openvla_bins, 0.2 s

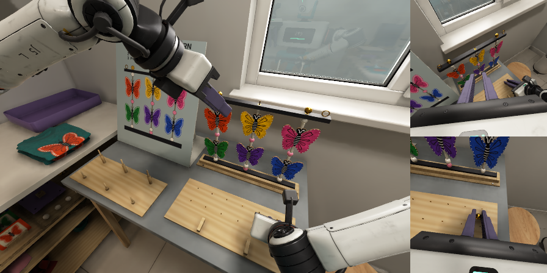R 205 257 497, 26 29 92, 91 25 -33, 16. L 35 -66 384, 55 31 78, 62 47 -63, 23. Base. Camera 1251, 0 -80 -60

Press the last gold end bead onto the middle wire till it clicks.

128 128 128 128 128 128 62 128 128 128 128 128 128 45 128 128 128
